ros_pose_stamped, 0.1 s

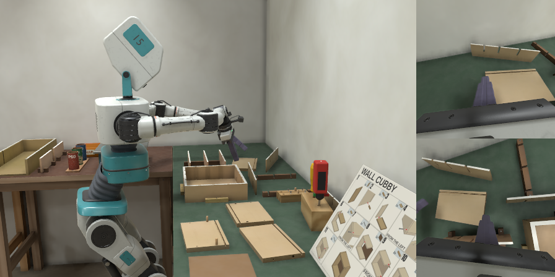R 594 73 73, 35 12 -93, -44 -85 -28, 0. L 728 286 67, 62 -43 -65, -44 -88 16, 0. Base. Camera -122 -1808 577, 29 94 -20, 96 -29 -2
right_pose: {position: {x: 0.5936, y: 0.0731, z: 0.0730}, orientation: {x: -0.950, y: 0.249, z: -0.159, w: 0.103}}
right_gripper: {position: 0.0000}
left_pose: {position: {x: 0.7277, y: 0.2865, z: 0.0673}, orientation: {x: 0.893, y: -0.175, z: 0.381, w: 0.167}}
left_gripper: {position: 0.0000}
base: {forward: 0.0000, left: 0.0000, turn_left: 0.000}

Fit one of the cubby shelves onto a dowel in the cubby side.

right_pose: {position: {x: 0.5871, y: 0.0732, z: 0.0636}, orientation: {x: -0.955, y: 0.237, z: -0.140, w: 0.110}}
left_pose: {position: {x: 0.7063, y: 0.3128, z: 0.0662}, orientation: {x: 0.900, y: -0.160, z: 0.354, w: 0.200}}
left_gripper: {position: 0.0003}
base: {forward: -0.0001, left: 0.0000, turn_left: 0.000}
